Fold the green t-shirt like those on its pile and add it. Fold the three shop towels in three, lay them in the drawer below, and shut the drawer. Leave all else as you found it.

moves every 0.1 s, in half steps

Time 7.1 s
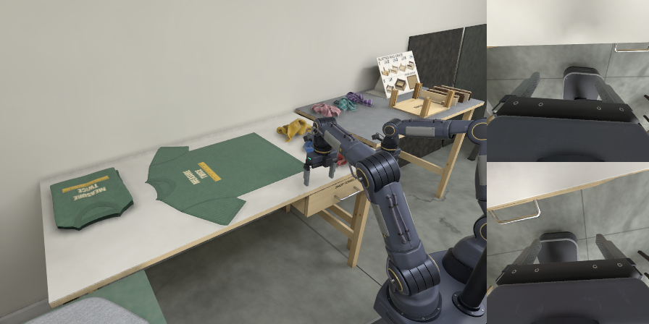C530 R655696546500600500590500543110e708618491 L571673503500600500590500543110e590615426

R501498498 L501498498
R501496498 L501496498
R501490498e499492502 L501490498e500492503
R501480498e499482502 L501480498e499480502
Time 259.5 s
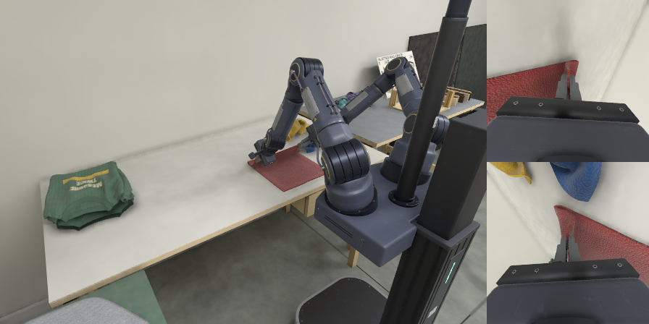C530 R565680591428565524540568438003e661585572 L512683563471573561460432562003e552567507

R507524488505500504500 L505516491506500502500e510520516
R504522488505500504500 L503514492
R503518492 L502512494503500502500
R503518492504500501500 L501510496503500502500
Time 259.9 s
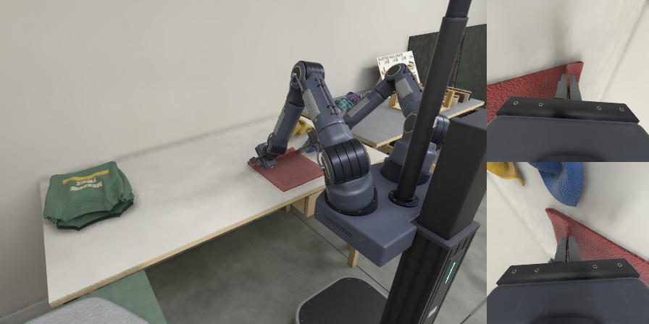C530 R567686589427563526539570440003e664592574 L513686561470571564461430560003e554571509

L501506496
hold
hold
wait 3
R500500500
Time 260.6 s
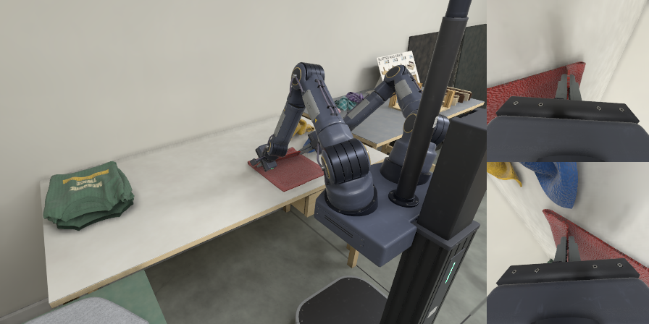C530 R567687589427562527539571441003e664593574 L513687561470571564462429560003e554572510

hold
hold
hold
R500496497500502500510 L500498497500500500510
R500498497500500500507 L500498497500500500507
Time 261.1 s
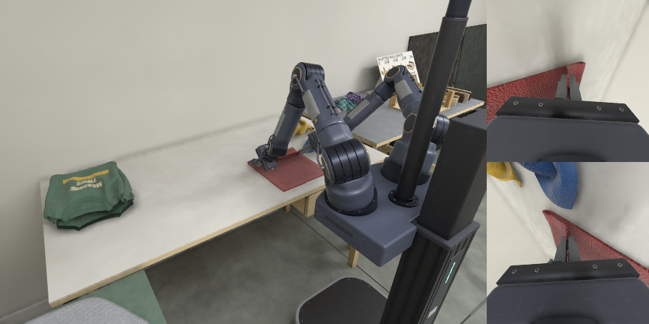C530 R567687589427563527538571440003e663593574 L513687561470571564462430560003e554572510

hold
R500498500
hold
R500498497500502500497
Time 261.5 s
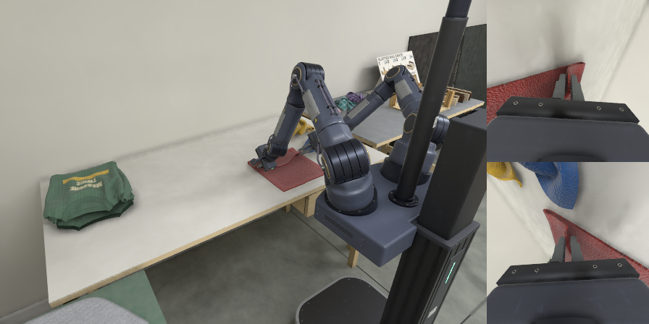C530 R567687589427563527539571441010e664593574 L513687561470571564462430560010e554572510

hold
R500498497500500500504
hold
hold
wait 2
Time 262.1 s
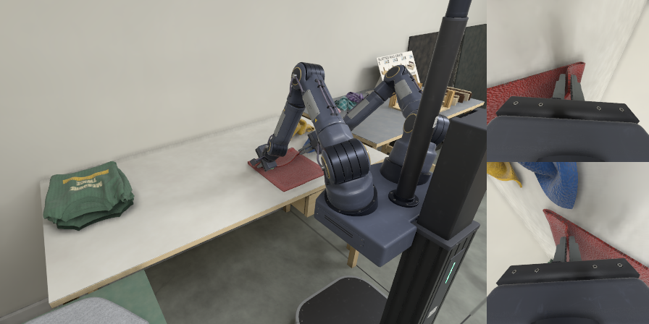C530 R567687589427563527538570440005e663593574 L513687561470571564462430560010e554572510

hold
hold
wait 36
R501498498502500501508 L501498498500500500507
hold
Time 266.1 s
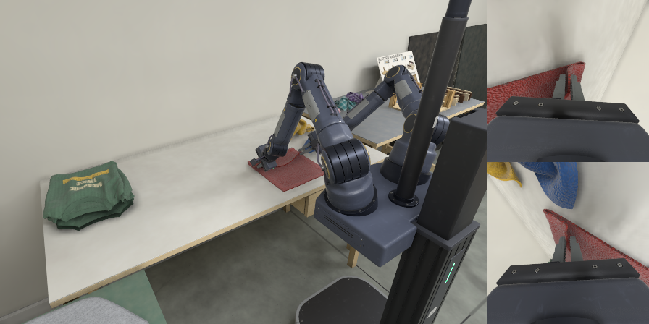C530 R567687589427562527538571441009e664593574 L513687561470571564462430560010e554572510

hold
hold
R500498497500500500506 L500500497502500501506
R501498496
